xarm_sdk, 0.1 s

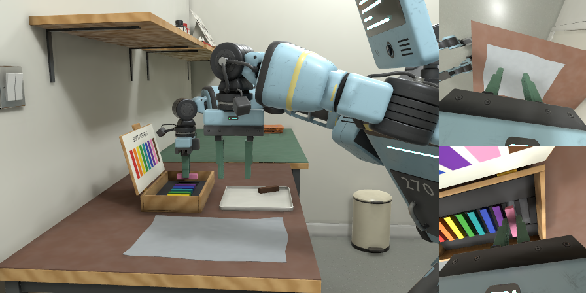R 573 -554 852, 0 0 -100, -42 -91 0, 15. L 623 -7 975, 1 0 -100, 90 -44 1, 40. Base. Camera 912 721 1152, -33 -93 -16, -94 34 -2
right.set_servo_cartesian([573.0, -554.2, 852.2, -179.9, 0.1, -24.9])
right.set_gripper_position(119)
left.set_servo_cartesian([622.6, -7.2, 974.5, 179.6, -0.1, 63.7])
left.set_gripper_position(313)
base.move(0.0, 0.0, 0.0)

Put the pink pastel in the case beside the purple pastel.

right.set_servo_cartesian([574.0, -555.5, 841.1, -180.2, 0.0, -25.3])
right.set_gripper_position(95)
left.set_servo_cartesian([622.4, -7.1, 974.9, 179.6, 0.0, 63.7])
